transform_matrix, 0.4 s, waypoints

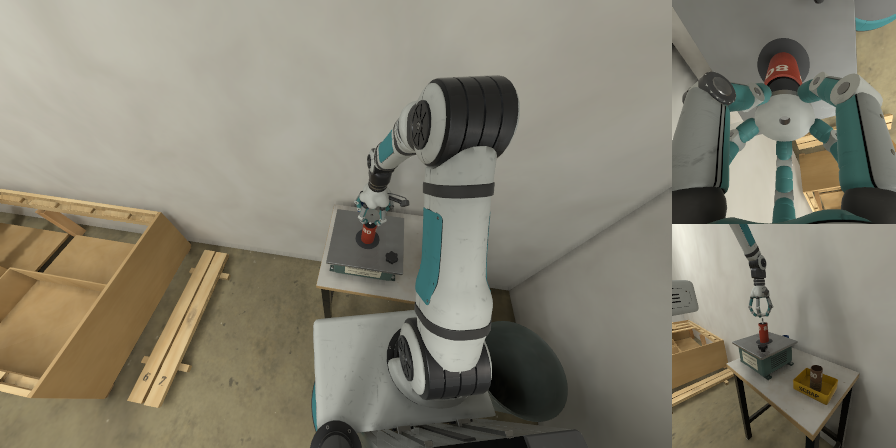R 556 -2 317, -1 0 -100, -5 100 0, 51, tips 0 -33 146, 33 -10 146, 20 28 146, -20 28 146, -32 -11 146. Base. Camera 15 180 1061, 57 -5 -82, -9 -100 0
matrix: -0.999 -0.052 -0.007 0.556 -0.052 0.999 -0.002 -0.002 0.007 -0.002 -1.000 0.317; gripper: 0.051; thumb: 0.000 -0.033 0.146; index: 0.033 -0.010 0.146; middle: 0.020 0.028 0.146; ring: -0.020 0.028 0.146; little: -0.032 -0.011 0.146
base: 0.000 0.000 0.000

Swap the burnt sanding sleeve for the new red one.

matrix: -0.999 -0.052 -0.005 0.556 -0.052 0.999 -0.001 -0.002 0.005 -0.001 -1.000 0.308; gripper: 0.037; thumb: 0.000 -0.023 0.142; index: 0.019 -0.005 0.140; middle: 0.013 0.016 0.141; ring: -0.012 0.014 0.140; little: -0.018 -0.005 0.140
